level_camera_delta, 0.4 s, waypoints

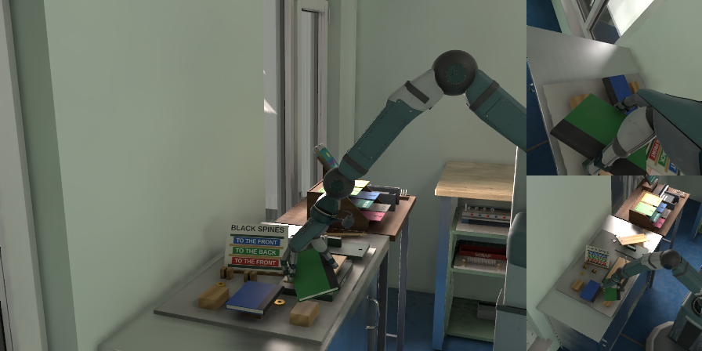R 113 545 1308, 22 96 17, -97 23 -5, 96, tips 15 -12 123, 21 104 125, 4 103 125. Base. Camera 667, 0 22 97, 100 2 0

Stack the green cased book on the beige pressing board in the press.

R519481534510457475490t501537505i500480504m501486500 B500500500
